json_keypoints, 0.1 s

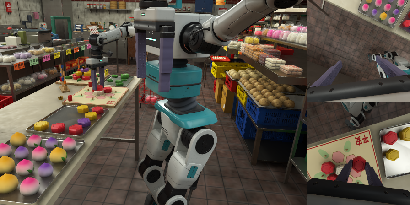R 303 -378 90, 1 1 -100, 83 55 2, 47. L 325 407 323, 0 0 -100, 0 -100 0, 128. Base. Camera 562 933 467, -40 -85 -34, -91 41 2
{"right": {"points": [301.7, -379.3, 210.0, 275.1, -396.1, 89.5, 330.7, -359.2, 90.6]}, "left": {"points": [325.4, 407.4, 443.1, 325.6, 333.3, 323.2, 325.3, 481.3, 323.0]}, "base": [0.0, 0.0, 0.000]}

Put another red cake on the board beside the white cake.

{"right": {"points": [254.3, -415.0, 209.5, 226.2, -431.0, 89.4, 282.6, -397.9, 89.6]}, "left": {"points": [325.5, 407.2, 443.0, 325.8, 333.2, 323.0, 325.6, 481.2, 323.1]}}
